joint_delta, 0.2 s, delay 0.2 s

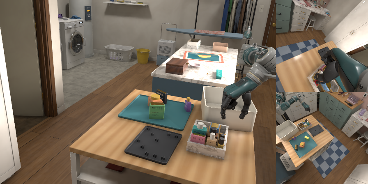R joints 68 91 -57 126 62 -89 72, 416 -383 217, 0 -1 -100, 77 -64 1, 33, tips 15 14 124, 15 80 125, 6 44 74, -10 41 66, -21 39 60. Torso joints 659. Base. Camera 1250 -62 618, -68 -64 -37, -70 72 4

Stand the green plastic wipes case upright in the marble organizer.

R502462504489487468505499t500500500i500500500m500500500r500500500l500500500 B405433538
